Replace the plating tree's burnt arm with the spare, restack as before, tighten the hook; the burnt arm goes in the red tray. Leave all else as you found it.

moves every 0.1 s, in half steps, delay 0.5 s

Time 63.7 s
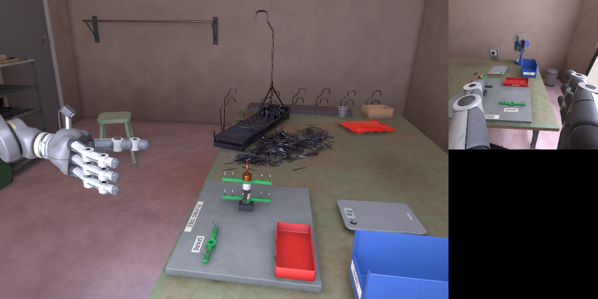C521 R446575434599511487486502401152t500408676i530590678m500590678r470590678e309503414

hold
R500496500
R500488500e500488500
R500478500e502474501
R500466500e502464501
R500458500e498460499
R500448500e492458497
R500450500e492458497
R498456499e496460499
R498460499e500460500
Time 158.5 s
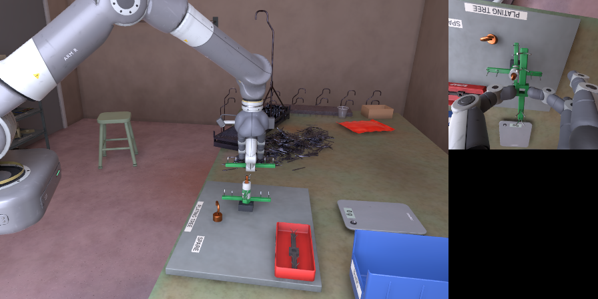C521 R519606494501600500512500599019t500476657i530596676m500518659r470599675e445490448

hold
R500504490497502500500
R501510483
R499516482499500502500
R500516484499500502500
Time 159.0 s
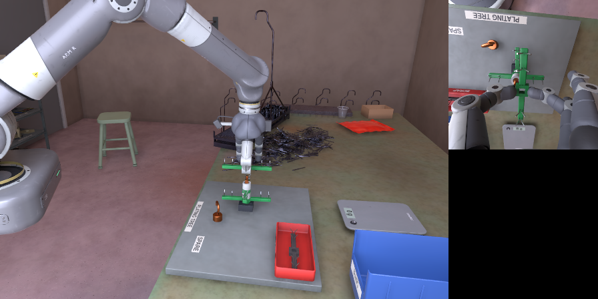C521 R519607494500600500513500599019t500476657i530596676m500518659r470599675e445490448

R499518492
R498518499
R500516500
R500514500
R500512500
R500512500t500504499m500495498
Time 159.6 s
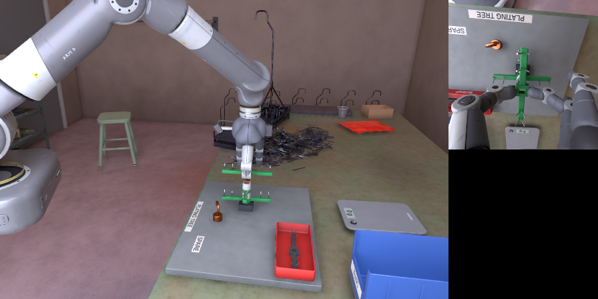C521 R519610490499600498514502599019t500476657i530596676m500518659r470599675e446491448

R500510500t500501500m500498500
R500510500t500499500m500501500
Rt500498500m500502500
Rt500496499m500503499
Rt500495500m500504500
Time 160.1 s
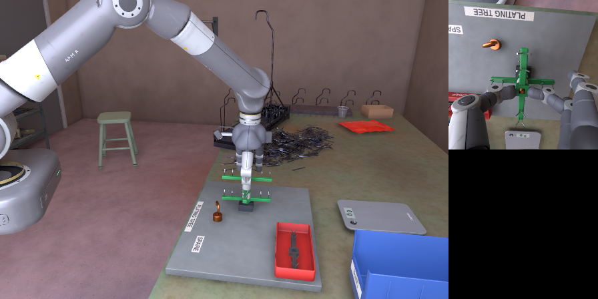C521 R519614490499600498514502599019t500476657i530596676m500518659r470599675e448493448

Rt500494500i500514492m500508500r500512492
Rt500497500i500521487r500515491
Ri500520487r500516490
Ri500515489r500514490
R500490500t500500501i500510492r500507494
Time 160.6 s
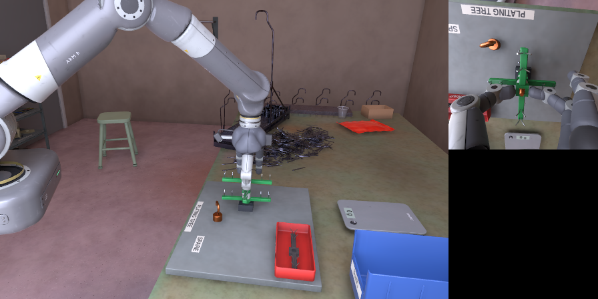C521 R519616490499600498514502599025t500473657i530596676m500521659r470599675e448493448

R500476500t500499501m500501501r500505496
R500460500t500493503i500504497m500510505r500505496
R498450499501500498500t500489508m500512509
R498452499t500491507r500504496
R498460499501500498500
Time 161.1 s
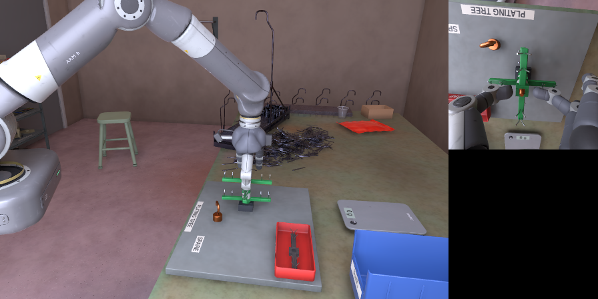C521 R519616490499600498514502599036t500469657i530619661m500528660r470618663e448493448

R502476501
hold
hold
hold
Rt500499500
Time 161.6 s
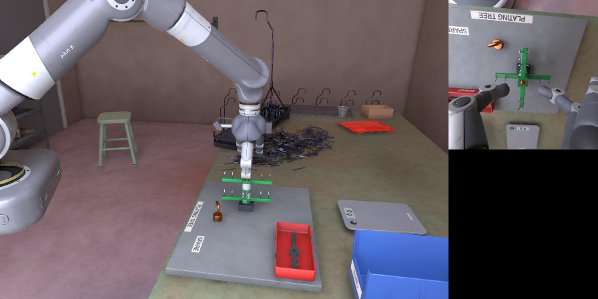C521 R518605490500600499514501599057t500459664i530625657m500540668r470623658e444487446

Rt500495504m500504503
Rt500482510m500517508
Rt500464512m500533511
Rt500458506m500542506
Rt500470502m500528502
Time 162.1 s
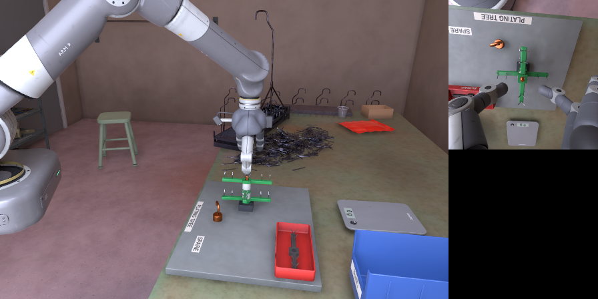C521 R519603490500600499514501599059t500458666i530625657m500540669r470624657e443487446

Rt500485499m500517498
Rt500494499
Rt500495498m500503499
Rt500498499m500499500
R498494499t500507499m500490500
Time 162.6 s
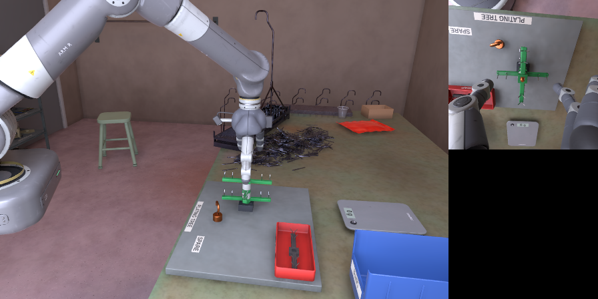C521 R519603490500600499514501599146t500415678i530625657m500585679r470624657e443487446

R497484498500496500500t500510499m500488500
R491480493500488500500t500510499m500490499
R484480488500480500500t500508499m500490499
R476484481500468500500t500507500m500489500
R469490475500456500500t500507500m500488500
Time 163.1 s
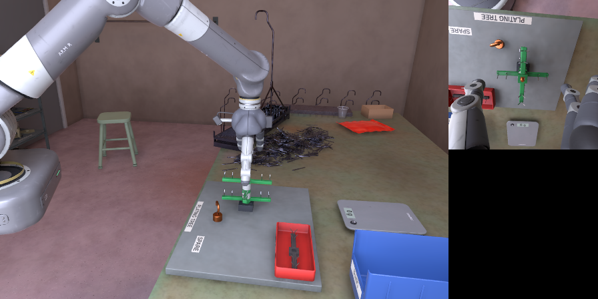C521 R519602490500600499514501599152t500411677i530625657m500587679r470624657e443487446

R461500469500446500500t500507500m500488500
R454510464499438502500t500507500m500488500
R451520462499434502500t500507499m500488500
R452528464500434503500t500508499m500488500
R458534467502440501500t500509500m500488500
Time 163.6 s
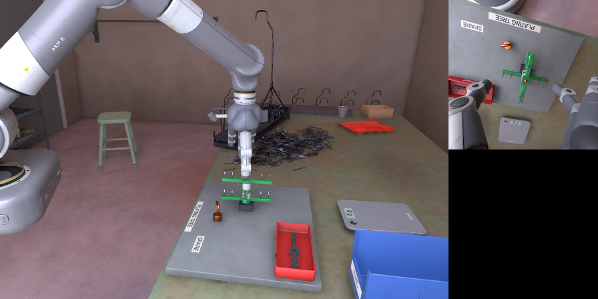C521 R513598486501600500489501599120t500425676i530625657m500568678r470624657e439481441

R464538471500450500500t500509500m500488500
R473540479499464502500t500510500m500488500
R481538488499478502500t500510500m500488500
R491534493500490500500t500510500m500495500
R497526498500496500500t500510500m500495500
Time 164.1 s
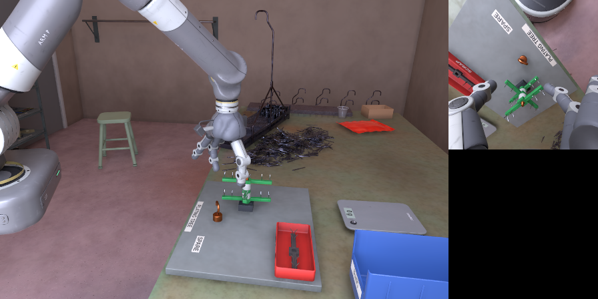C521 R501604476501600500434500575091t500436676i530625657m500550678r470624657e435476432

R500516500t500512500m500496500
R500510500t500512500
R500506500t500512500
R500506500t500501499m500496499
Rt500501500m500499500
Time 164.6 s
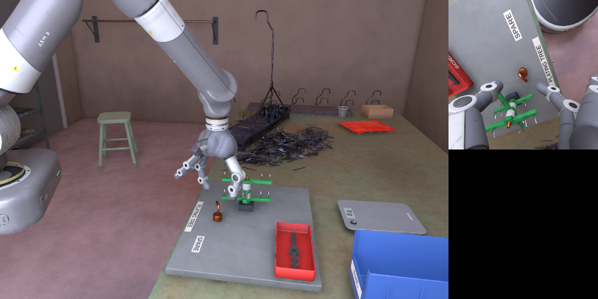C521 R496614473500600500420500560064t500449676i530625657m500537678r470624657e437478430

Rt500501500m500499500
Rt500506499i500499501m500495499r500498502
Rt500501500i500499500m500501500r500501500
Rt500501500i500500499m500499500
R498508499t500502501m500503501
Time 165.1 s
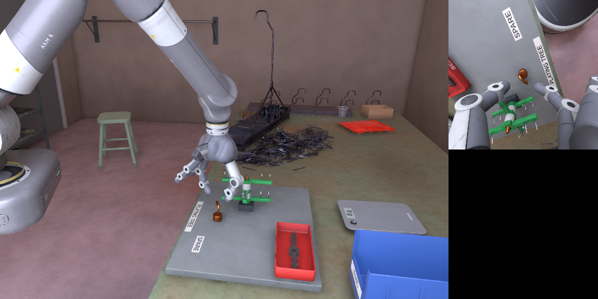C521 R497616473500600499420500560048t500460676i530625657m500531678r470624657e438479431

R498520499t500503500i500503497e507508511
R500536500i500503497
R500548500i500503497m500501500
R500554500i500503497
R500552500t500501500i500506495m500498500
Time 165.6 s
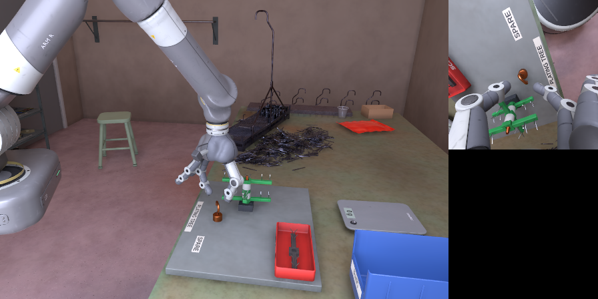C521 R496616473500600499420500560045t500463676i530620661m500531678r470624658e439479431

R500540500t500505500m500495500
R500526500m500495500
R500512500t500505500m500495500
Rt500505500m500495500
Rt500505500m500495500
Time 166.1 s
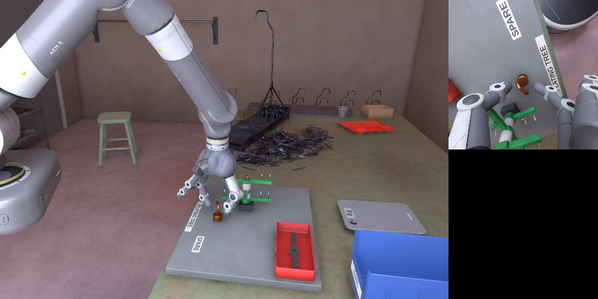C521 R496629473500600499420500560044t500465676i530619662m500532678r470623658e445485434

Rt500505500m500495500
Rt500505500m500495500
Rt500499500m500494500
Rt500503499m500494498r500501499
Rt500508497i500496503m500487495r500497502
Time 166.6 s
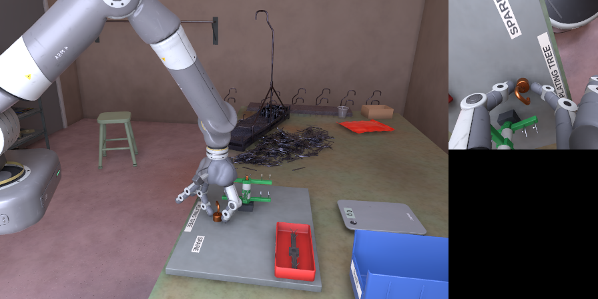C521 R496632473500600499420500560028t500473676i530624657m500524678r470623658e447487435

Rt500514495i500492507m500482492r500493506
R500490500i500492506r500491507
R500472500t500514496i500492506m500482493r500493505
R500448500t500513496i500492506r500494504
R500428500i500492505r500493504
R505418504500496500500i500492505r500493505
R511418509500490500500i500492505r500492505
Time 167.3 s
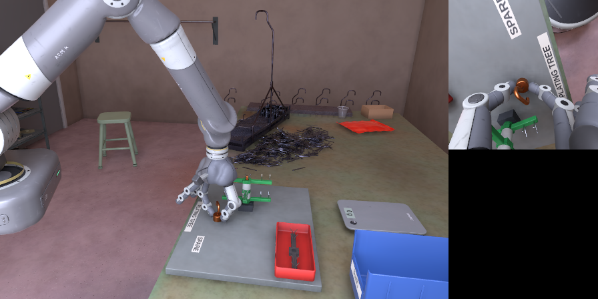C521 R496632473500600499420500560022t500474675i530619662m500520678r470617664e446486435

R525420523500480500500i500492505r500495503
R541422538500468500500i500493504r500500499
R551430548499460502500r500499500
R556444552499456502500r500497501
R553466549500458500500i500498501r500495503
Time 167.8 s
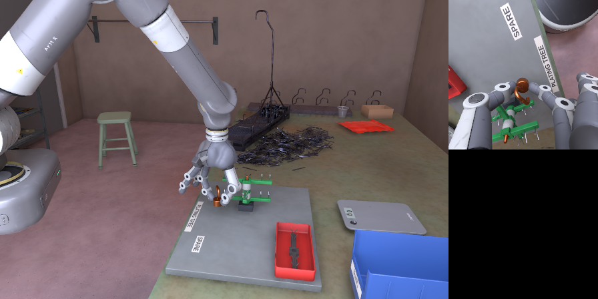C521 R497613474501600500418501557022t500475675i530606671m500520678r470605672e437478431

R543488539500464500500r500495502
R527506527500476500500
R516516515501488498500
R506514505501496498500i500499500r500497501
R502508501
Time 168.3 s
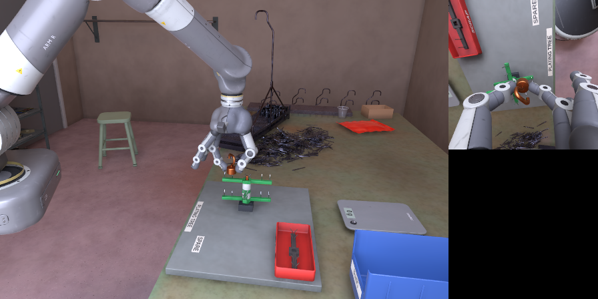C521 R509597485500600500404500528022t500475675i530599675m500520678r470601674e441481433

R500504500
Ri500497501
hold
hold
R507508498
